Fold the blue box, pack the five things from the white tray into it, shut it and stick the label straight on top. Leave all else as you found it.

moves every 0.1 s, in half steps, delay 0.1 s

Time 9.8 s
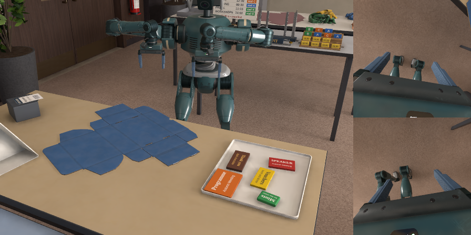C527 R470652691500600501401499513110e414608739 L539647640500600501401500513110e609605665

hold
R500494500 L500494500
R500480500e500482500 L500480500e500482500
R500464500e500464500 L500464500e500464500
R500452500e500454500 L500452500e500454500
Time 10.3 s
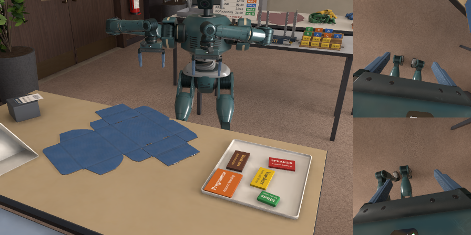C527 R470649691500600501401500513110e414607739 L539644640500600501401500513110e609604665

R500450500e500454500 L500450500e500452500
R500454500e500454500 L500454500e500454500
R500470500e500460500 L500470500e502464499
R500486500 L500486500
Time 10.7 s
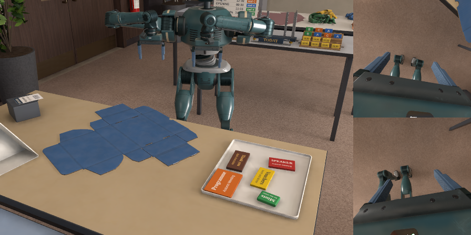C527 R470639691500600501401499513110e414597739 L539634640500600501401500513110e608594665

hold
hold
hold
hold
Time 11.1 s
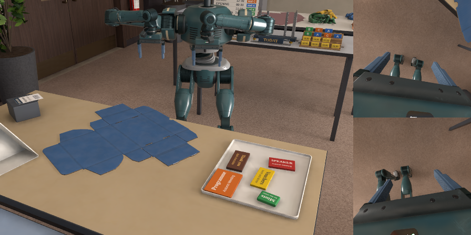C527 R470638691500600501401499513110e414595739 L539633640500600501401500513110e609591665

L500500500
B505500498
B514500494
B525499489
B534498484
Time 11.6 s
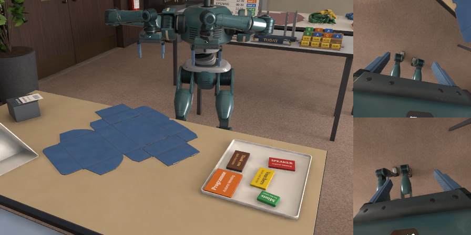C527 R469638690500600501401499514110e413594737 L538633639500600500401500513110e608591662

B543498480
B551498476
B558498474
B563497472
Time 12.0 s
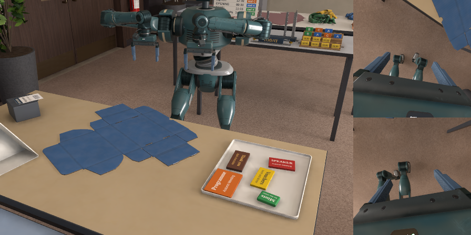C527 R462638677500600501402499519110e409595728 L527633622500600500402500519110e599591641

B566497470
B567496469
B569496468
B569496468
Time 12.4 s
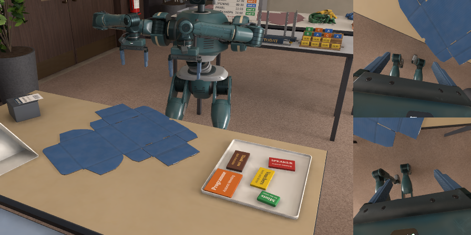C527 R449638657500600501404499528110e401595713 L510633597500600501404500528110e582591610

B566497470
B562497471
B556497474
B550498477
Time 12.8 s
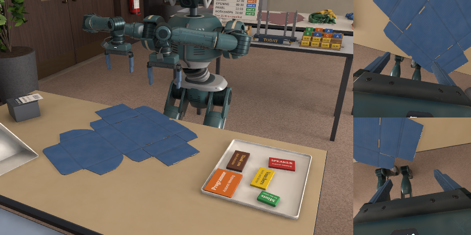C527 R434638638500600501407499537110e392595698 L489633572500600501407500536110e563591579

B542498481
B533499485
B523499489
B513500493
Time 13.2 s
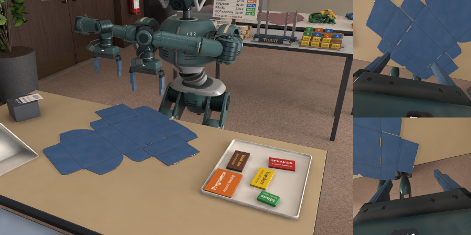C527 R423638627500600501409500542110e384595689 L474633558500600501409500542110e548591560

hold
hold
hold
hold
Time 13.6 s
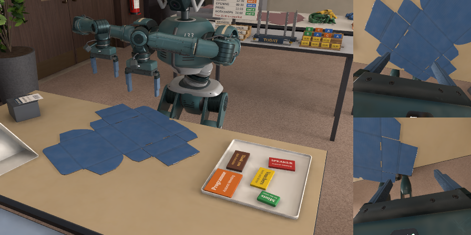C527 R422638625500600501410499543110e383594688 L472633556500600501410500543110e545591557

hold
hold
L499500503503498501500
L495502508506496504500
L489504517509494507500e504502499
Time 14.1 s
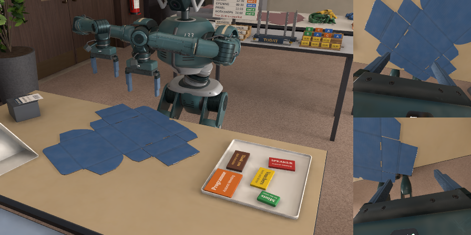C527 R422638625500600501410499543110e383594688 L472633556500600501409499542110e546592557

L484502525515492511500e508498499
L481500533520488514500e510498498
L476500539525484516500e514504497
L472496545531480518500e514504497
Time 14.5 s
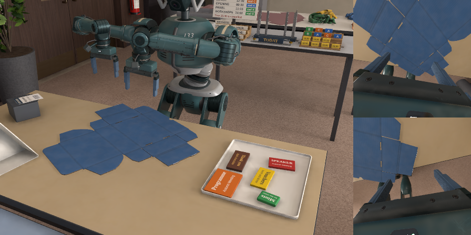C527 R422638625500600501410499543110e383595688 L469634561492599511407489536110e547592556

L468490551536476521500e516506496
L466480556542470520500e518508495
L462472557550466519500e522506496
L460460558557462519500e526504496
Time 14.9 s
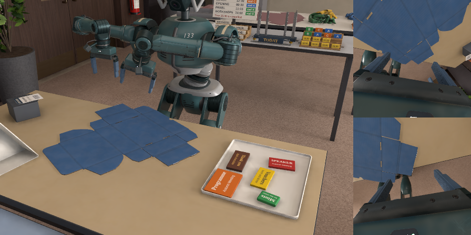C527 R422638625500600501410500543110e383595688 L462631572475591533406469513110e550593556

L458448553562456517500e526506496
L459436544570452514500e528510496
L457424534577448511500e528510496
L459418516582446507500e531508497
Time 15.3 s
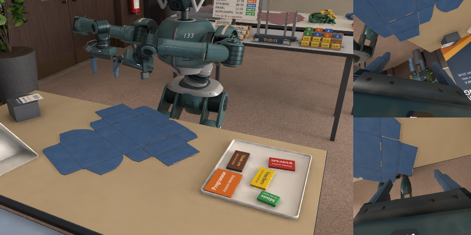C527 R422638625500600501410500543110e383595688 L453621583450565557413463466110e555594555

L460414496591444503500e529508497
L464416473596442499500e533510498
L469422448600442494500e533514498
L476434426607442489500e536514499
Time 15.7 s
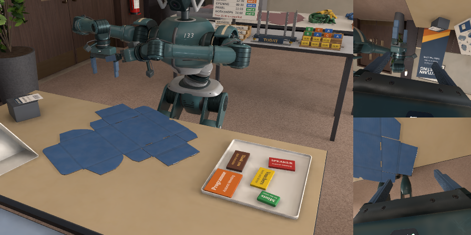C527 R422638625500600501410500543110e383595688 L444603582423525559439501421110e561595554

L483452406611442487500e534514500
L494476389614440484500e537512501
L505504380615440481500e535512502
L517534378617440481500
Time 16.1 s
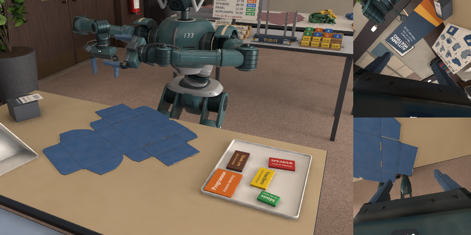C527 R422638625500600501410500543110e383594688 L441593566406498533473562426110e568597554

L530564383618440478500
L545590395615442477500e534512504
L560608411613440476500e532512505
L574626435610440473500e534514506
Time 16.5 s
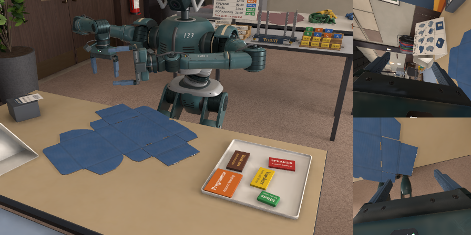C527 R422638625500600501410500543110e383594688 L447606538402510483508599509110e576599555

L587628454604438471500e533510507
L598622471595438470500e531506507
L602608486580442469500
L606594498571444468500
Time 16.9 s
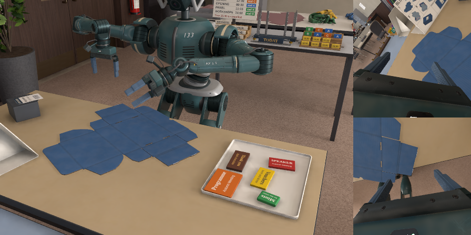C527 R422638625500600501410500543110e383594688 L463629528418546465507568573110e583602556

L604576509563448469500
L603562516554450468500e520504507
L597550523548456469500e520504507
L591540529542460471500e520506507
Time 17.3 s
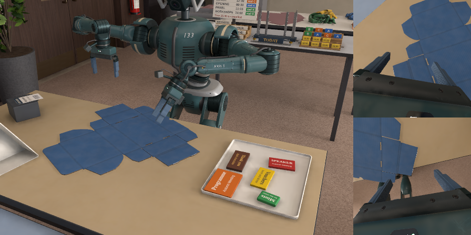C527 R422638625500600501410500543110e383594688 L488650530451582471477520595110e589602558

L586530533539464472500
L578522536535468474500
L569514535529472476500
L560508533526478477500
